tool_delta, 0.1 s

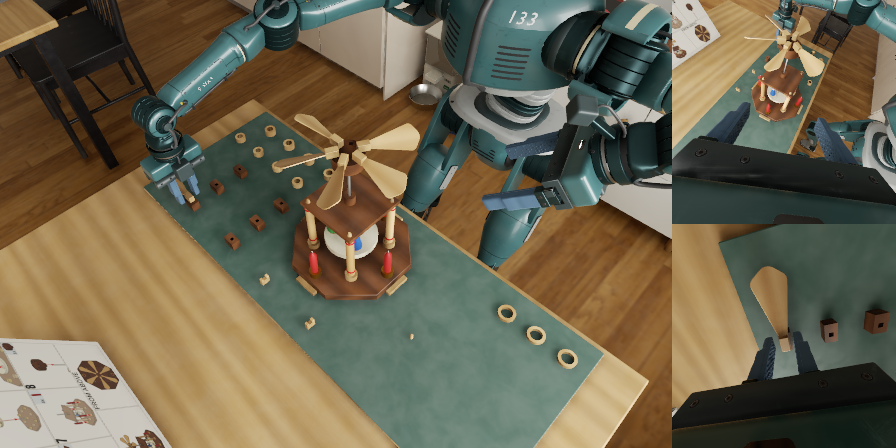R -354 785 696, 0 100 0, 72 0 70, 26. L 204 496 454, -69 62 38, 47 -1 88, 90. Base. Camera 833, -4 79 61, 100 5 0

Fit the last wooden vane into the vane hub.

R500501501501500501500 L500500500
